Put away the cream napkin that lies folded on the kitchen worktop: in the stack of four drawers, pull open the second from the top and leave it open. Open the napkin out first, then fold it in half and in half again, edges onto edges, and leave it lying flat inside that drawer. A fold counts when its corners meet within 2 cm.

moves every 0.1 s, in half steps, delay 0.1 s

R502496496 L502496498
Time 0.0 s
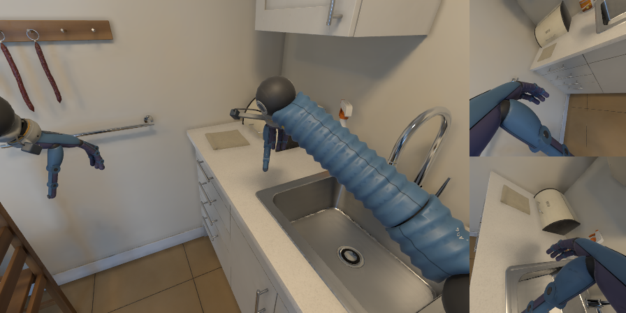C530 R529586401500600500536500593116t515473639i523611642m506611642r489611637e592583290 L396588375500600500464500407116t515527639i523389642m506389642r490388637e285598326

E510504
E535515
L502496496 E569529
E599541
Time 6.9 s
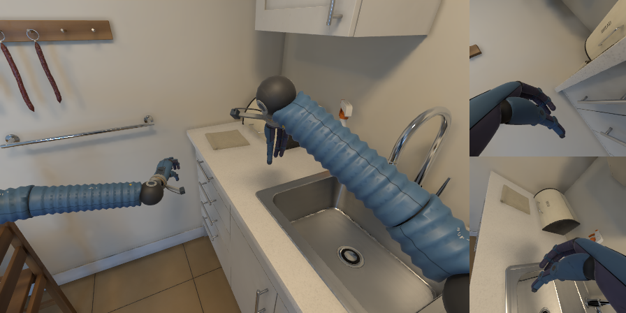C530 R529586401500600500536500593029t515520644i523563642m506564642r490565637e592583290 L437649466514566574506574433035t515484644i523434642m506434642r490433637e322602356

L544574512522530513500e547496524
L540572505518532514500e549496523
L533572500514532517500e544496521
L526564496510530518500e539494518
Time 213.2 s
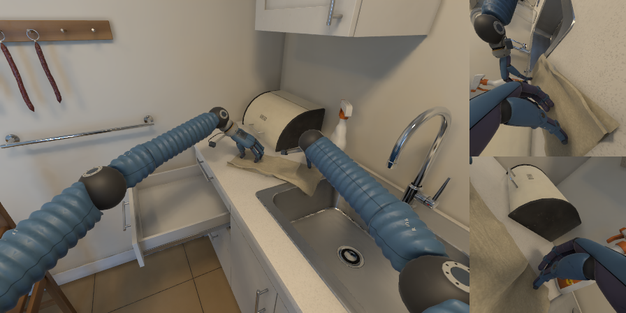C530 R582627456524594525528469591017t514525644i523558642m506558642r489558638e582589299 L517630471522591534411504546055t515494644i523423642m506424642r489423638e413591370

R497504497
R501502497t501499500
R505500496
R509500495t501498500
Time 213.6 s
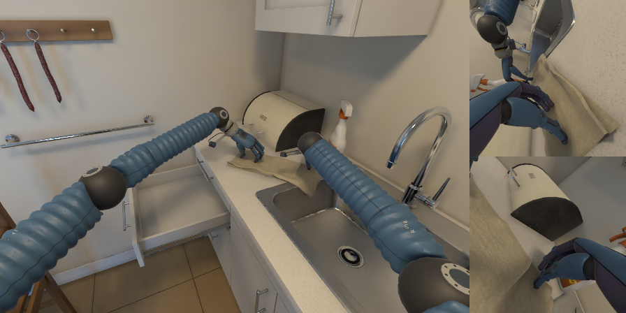C530 R581629456524594525528469591016t514527644i523558642m506558642r489558638e583590299 L517630471522591534411504546055t515494644i523423642m506424642r489423638e413591370

R512500492
R514500491
R514500491
R512500492t500497500
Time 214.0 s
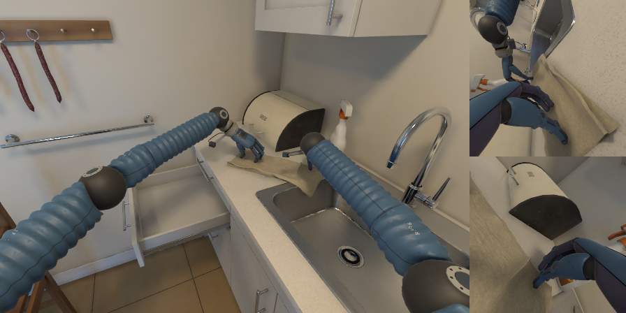C530 R583629455524594525528469591016t516527644i523558642m506558642r489558638e584590298 L517630471522591534411504546055t515494644i523423642m506424642r489423638e413591370

R511500494
R507500496t499497500
hold
Rt498497500
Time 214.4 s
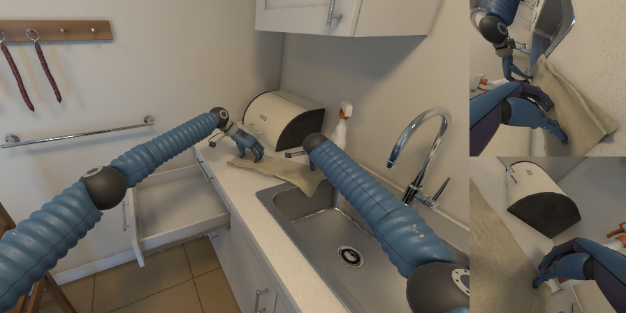C530 R585629454524594525528469591017t516526644i523558642m506558642r489558638e585590297 L517630471522591534411504546055t515494644i523423642m506424642r489423638e413591370

Li500501500
hold
R501492497
R499480498
R495468498t499498500
R489460493499496498500t500501500
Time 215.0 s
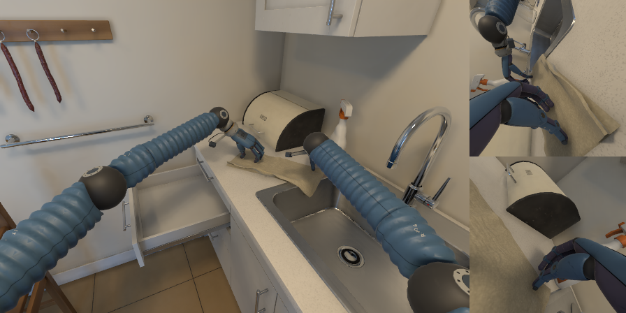C530 R585627454524594524528469591019t514524644i523558642m506558642r489558638e585590297 L517630471522591534411504546055t515494644i523424642m506424642r489423638e413591370

R481458477498490494500
R473454459497484491500t501502500e524480479 L497506497
R465448442494476489500e536474464 L497498497
R460440431493470486500i500501500e541470459 L497488497t501500500m500499500r500499500
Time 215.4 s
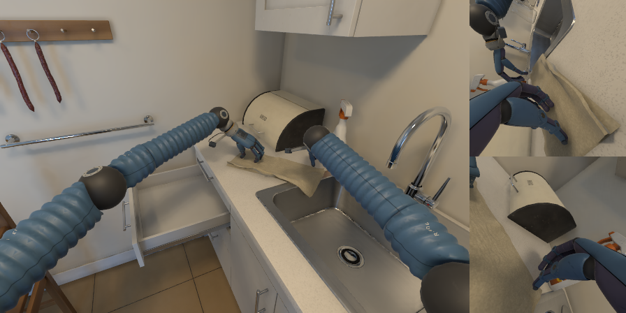C530 R582619450526593525521470593018t514524644i523558642m506558642r489558638e589586293 L517630471522591534411504546055t515494644i523424642m506424642r489423638e413591370

R461444429493468486500e540476457 L501478496t501505500i500496500m500496500r500496500
R466448431491468486500e534478459 L508472491t500508499i500492500m500493500r500493500
R476454436490470484500 L521474482t499507499m500494500
R483458438490468484500 L535486471500502500500t499503499
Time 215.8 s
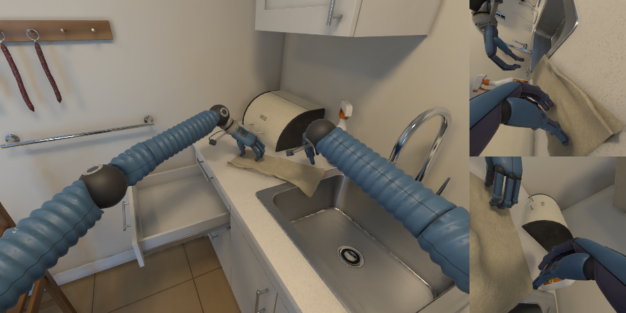C530 R574608436530592527496473596018t515525644i523558642m506558642r489558638e599579283 L518627471522591534411504546063t516498643i523420642m506420642r489419638e414589369

R489466443490468484500 L545496465
R492468446491468486500 L548498467
R493468448491468486500 L548496467498500501500
R492468446493470486500e519486470 L547494465
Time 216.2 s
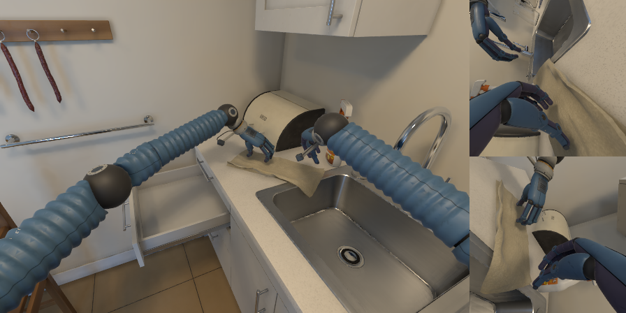C530 R572601424535589529471481594018t515525644i523558642m506558642r489558638e605575274 L528625465522592534411504546069t515501643i523417642m506417642r489416638e418589368

R492468446492470484500e516484473 L547494465
R490468446492468484500e516490473 L548496467501502502500
R491470448491470486500e515492476 L544496468e555494481
R494472451491472486500 L541500471e550496481
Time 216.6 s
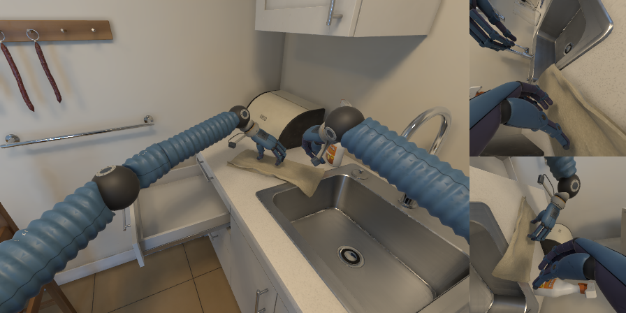C530 R571595413538586533449490585018t515525644i523558642m506558642r489558638e610571265 L538625458521592533412504547069t515501643i523417642m506417642r489416638e425589367

R495470460494476489500 L525498481e537500485
R493482468495482491500 L508518487e531516492
R497492484496490495500 L499518496
R494492496
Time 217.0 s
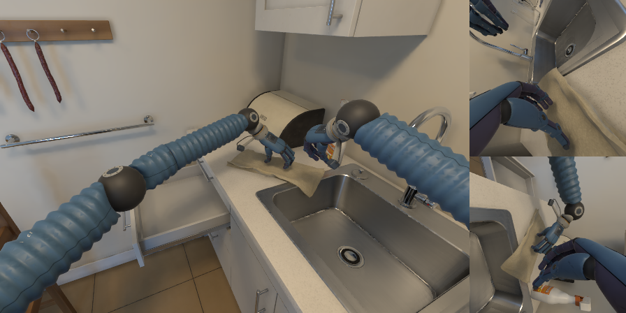C530 R571590405540585536434499575018t515525644i523558642m506558642r489558638e613570260 L545627454521592533412503547069t515501643i523417642m506417642r489416638e428589365

L497496497
hold
hold
hold
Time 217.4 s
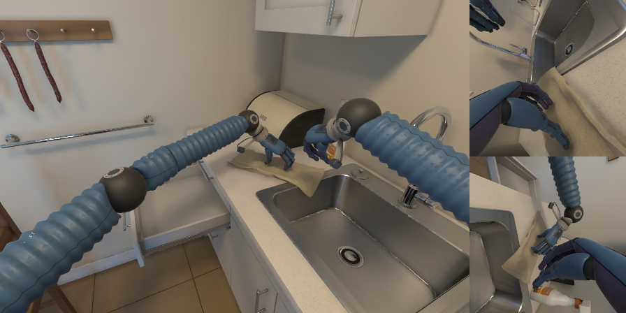C530 R571590404540585536433500574018t515525644i523558642m506558642r489558638e613569260 L545628455521592533412503547069t515501643i523417642m506417642r489416638e428589365

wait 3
L497500497
L495510498
R496496499 L495514498
hold
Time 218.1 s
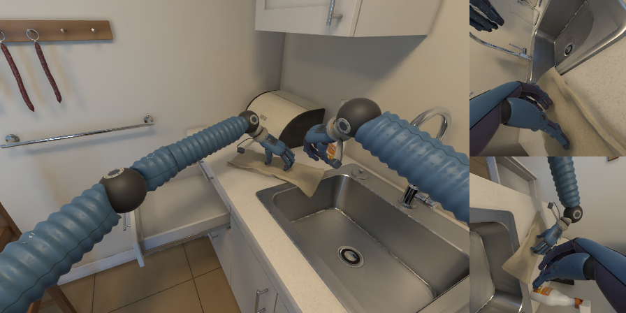C530 R570590404540585535433500574018t515525644i523558642m506558642r489558638e613569260 L545629455521592533412503547069t515501643i523417642m506417642r489416638e428590365

hold
L497502497
L497504497500500500500
hold
Lt501500500
hold
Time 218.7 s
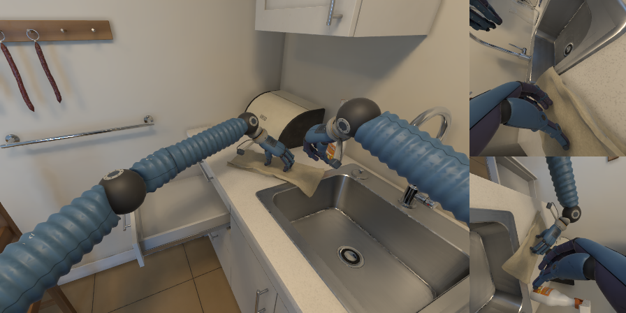C530 R570590404540585535433500574018t515525644i523558642m506558642r489558638e613569260 L545630454522592533412504547069t514501642i522417642m506417642r489416638e428591365

Li501499501
hold
L497506497500500500500
L497506497499500498500t501498500i501502500m500502500r500502500
L501506496t501496501r500505500
L504506494t501490502i500505499m500503499r500506500
L508506491t501485503i500508499m500504499r500505500
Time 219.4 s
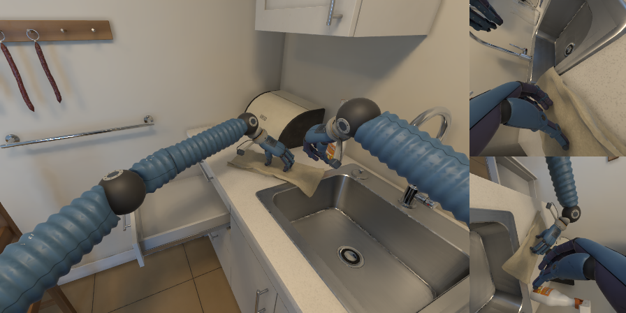C530 R570590404540585535433500574018t515525644i523558642m506558642r489558638e613569260 L546630454522592533412505547067t513501642i523419642m506418642r489419638e428591366

L508506491t502485503m500504499r500503500
L506506494t503486503i500506500m500505500r500504500
L502508495t504487502i500506500m500505500r500505500
L502508495501500502500t504488502i500505500m500505500r500505500
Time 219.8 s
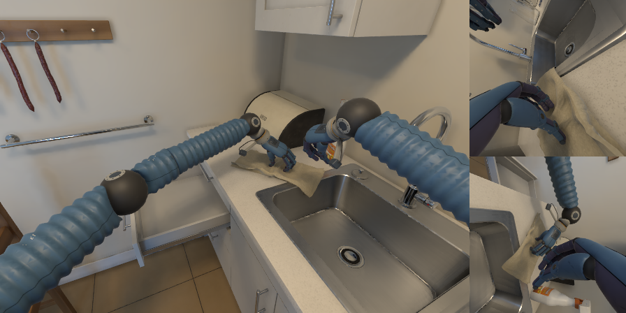C530 R570590404540585535433500574018t515525644i523558642m506558642r489558638e613569260 L547630453522592533412504547050t511491644i523427641m506424641r489425638e429591365

L502508495t504488502i500505500m500504500r500505500
L504508494t504489501i500506500m500504500r500505500
L502508495t504490501m500504500r500504500
L502508495t504490500i500504499m500504499r500504500
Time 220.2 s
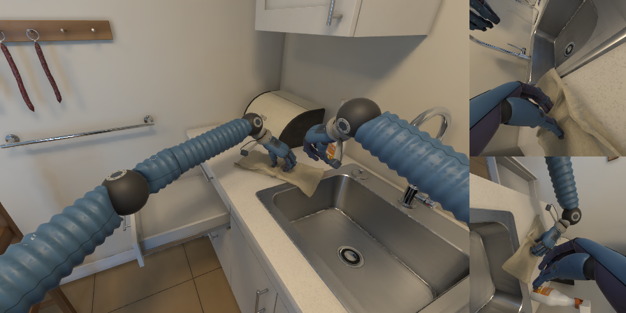C530 R570590404540585535433500574018t515525644i523558642m506558642r489558638e613569260 L549630453521592534412503547036t512483645i522433641m506429641r489431638e430591365

L501508496t503491500i500504499m500504499r500504500
Lt503494500i500503500m500503500r500504500
Lt503497500m500503501r500504500
L497506497t503499500i500501501r500504500
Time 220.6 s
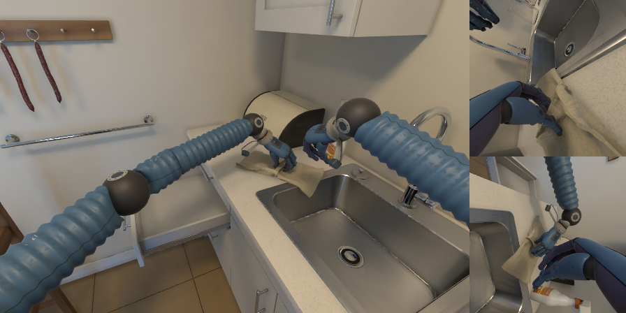C530 R570590404540585535433500574018t515525644i523558642m506558642r489558638e613569260 L549630452521592534412503547028t512478644i522437640m506434641r489437638e431591364

Lr500504500
Lt503499500i501500501m500502500r500503500
Lt503499500r500502500
Lt503500500
Lr500501500
L497506497r500499500
L499506496t502501500i500499501r500497500
L501506496499500503500t502502500i500498501m500499500r500495500
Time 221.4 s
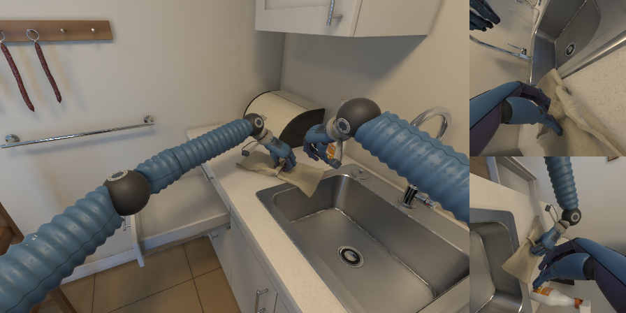C530 R570590404540585535433500574018t515525644i523558642m506558642r489558638e613569260 L550630452521592533412503547026t513479644i523439641m506437641r490441638e431591364

L502504495t502499500r500498500
L502504493501500502500
L504506492501500504500t502493500i500500501m500501500r500504500
L504506492501500504500t502488501i500502500m500503500r500503500
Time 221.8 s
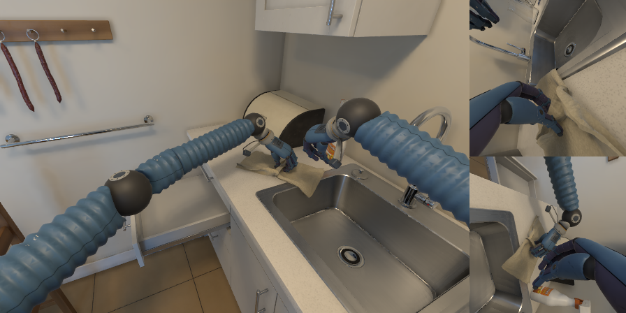C530 R570590404540585535433500574018t515525644i523558642m506558642r489558638e613569260 L550630452520592534412502547026t513479644i522439641m506436641r490438638e432590364

L504506492501500504500t502486500i500503499m500504499r500503500
L502504495t503486500i500503500m500504499r500503500
L502506495501500504500t503489500i500503500m500504500r500503500
Lt503490500i500504500m500504500r500504500
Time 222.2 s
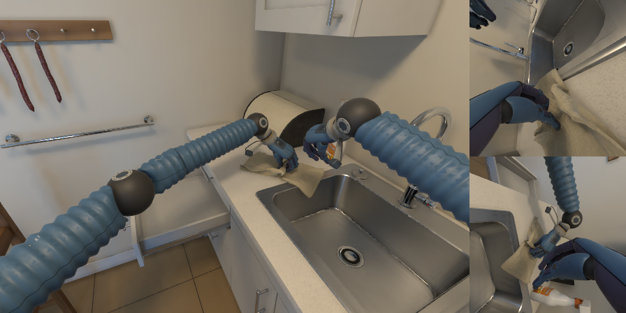C530 R570590404540585535433500574018t515525644i523558642m506558642r489558638e613569260 L552630451518592534412499547010t513468644i522444640m506441641r490443638e434590363

L497506497501500502500t503491500i500504500m500505500r500504500
L497504497501500502500t503491499i500504500
Lt502491499i500504500r500503500
L495506498t502490499i500505499m500503499
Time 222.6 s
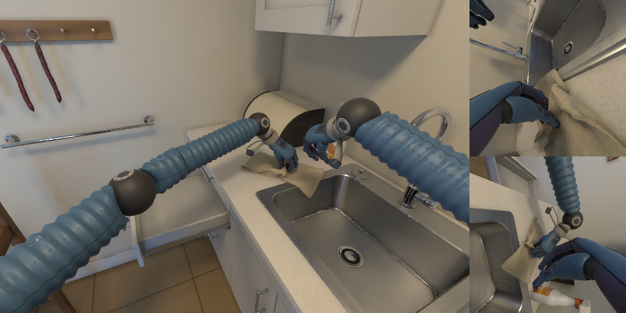C530 R570590404540585535433500574018t515525644i523558642m506558642r489558638e613569260 L552630451516592535412497547005t514466644i522446640m506445641r490447638e436589363

Lt502489499m500503499r500503500
Li500505499m500503499
hold
Lm500503499
hold
Li500505499
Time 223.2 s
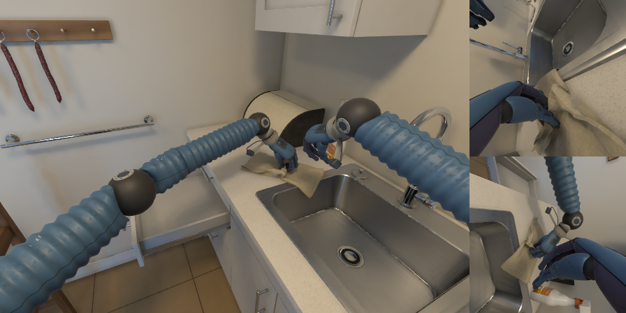C530 R570590404540585535433500574018t515525644i523558642m506558642r489558638e613569260 L552630451516592535412498547005t514466644i522447640m506446641r489449638e435589363

hold
L496504499
L493494498t502488499
L492480496i499505499r500501499
L492466494i499506499m500503500r500502499
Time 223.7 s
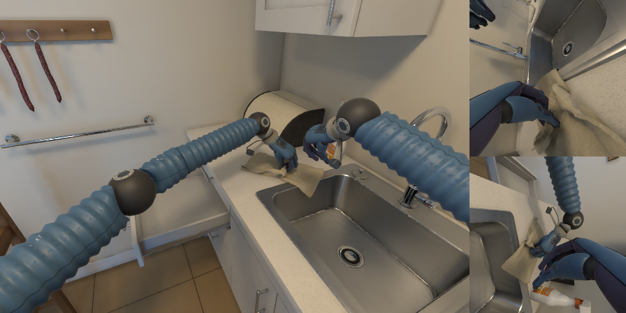C530 R570590404540585535433500574018t515525644i523558642m506558642r489558638e613569260 L552629451516592535412497547003t514465644i523447641m506447641r489449638e436589363

L492454490t501492499i499505499
L492448490t501497499i500504499r500502500
L492450490r500502500
L492452490r500502500
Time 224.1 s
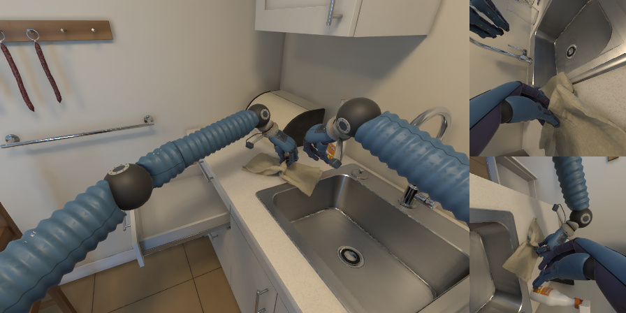C530 R570589404540585536433500574018t515525644i523558642m506558642r489558638e613569260 L551621450516592535412497547002t515465643i523447642m506448642r489451637e434585363

L490450491t500495500i499504499m500503500r500502500
L489442487r500502500e506470494
L486436484
L483430482i499504499
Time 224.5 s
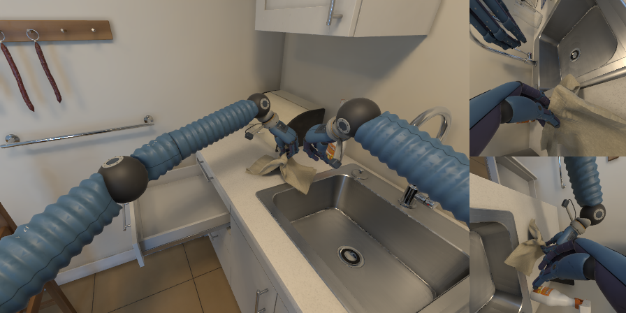C530 R570590404540585535433500574018t515525644i523558642m506558642r489558638e613569260 L550610448516592535412497547002t515465644i523448642m506449642r489453638e432580364

L483434482
L484434484
L483434482
L479434482
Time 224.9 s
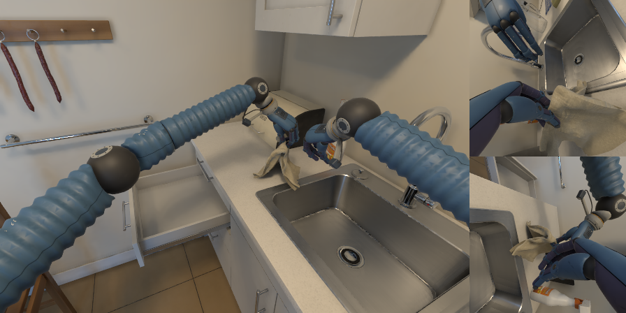C530 R570590404540585535433500574018t515525644i523558642m506558642r489558638e613569260 L547596445516592535412497547002t515466644i523448642m506449642r489453638e428573364

L475434483e490470495
L469436483
L467438484
L465438484
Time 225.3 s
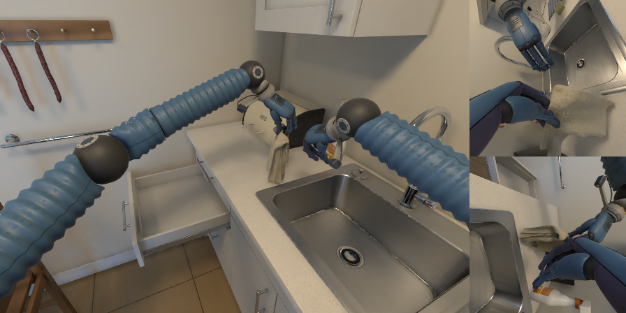C530 R570590404540585535433500574018t515525644i523558642m506558642r489558638e613569260 L542583441516592535412497547002t515466644i523448642m506449642r489453638e422566365

L467440484
L470446485
L473456488
L482472491
